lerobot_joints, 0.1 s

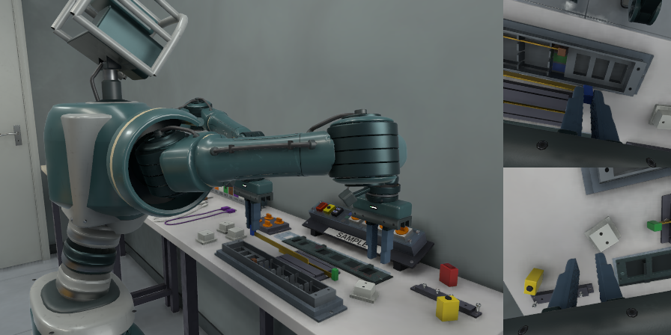R joints 108 64 -115 102 -84 80 -146, 451 -346 956, 0 0 -100, -2 100 0, 22. L joints 100 9 -101 106 -84 78 -85, 350 -36 957, 1 1 -100, 0 100 1, 11. Torso joints 401. Base. Camera -202 -827 1288, 56 81 -18, 82 -57 -1
{"right_j1.pos": 107.6, "right_j2.pos": 64.0, "right_j3.pos": -114.7, "right_j4.pos": 101.6, "right_j5.pos": -84.4, "right_j6.pos": 80.0, "right_j7.pos": -145.7, "right_grip.pos": 20, "left_j1.pos": 99.9, "left_j2.pos": 8.9, "left_j3.pos": -101.4, "left_j4.pos": 106.0, "left_j5.pos": -83.7, "left_j6.pos": 78.5, "left_j7.pos": -84.6, "left_grip.pos": 10, "t1.pos": 401.4, "forward.pos": 0.0, "left.pos": 0.0, "turn_left.pos": 0.0}

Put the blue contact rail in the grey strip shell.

{"right_j1.pos": 107.6, "right_j2.pos": 64.0, "right_j3.pos": -114.7, "right_j4.pos": 101.6, "right_j5.pos": -84.4, "right_j6.pos": 80.0, "right_j7.pos": -145.7, "right_grip.pos": 20, "left_j1.pos": 99.9, "left_j2.pos": 9.0, "left_j3.pos": -101.4, "left_j4.pos": 106.1, "left_j5.pos": -83.7, "left_j6.pos": 78.4, "left_j7.pos": -84.6, "left_grip.pos": 0, "t1.pos": 401.5, "forward.pos": 0.0, "left.pos": -23.1, "turn_left.pos": 0.1}
